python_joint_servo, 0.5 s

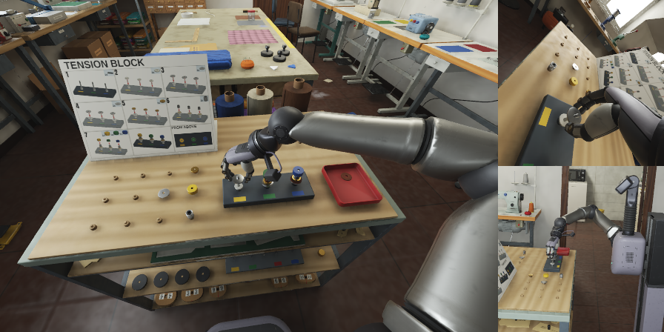R joints 129 47 60 112 -58 -43 -13, 453 -21 82, 1 2 -100, 41 91 2, 26, tips 13 19 104, 20 58 106, 5 58 105, -9 35 47. Torso joints 618. Base. Head -7 47. Camera 130 -11 471, 68 -8 -73, -12 -99 0
arm.servo_j([2.251, 0.813, 1.044, 1.961, -1.009, -0.757, -0.230])
arm.gripper.move(0.026)
arm.move_thumb(0.013, 0.019, 0.104)
arm.move_index(0.020, 0.058, 0.106)
arm.move_middle(0.005, 0.058, 0.105)
arm.move_ring(-0.009, 0.035, 0.047)
torso.move(0.618)
base.move(0.000, 0.000, 0.000)
head.move(-0.119, 0.819)

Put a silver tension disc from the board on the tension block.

arm.servo_j([2.223, 0.810, 1.002, 1.986, -1.054, -0.692, -0.223])
arm.gripper.move(0.011)
arm.move_thumb(0.014, 0.028, 0.103)
arm.move_index(0.019, 0.052, 0.104)
arm.move_middle(0.005, 0.055, 0.104)
arm.move_ring(-0.009, 0.036, 0.047)
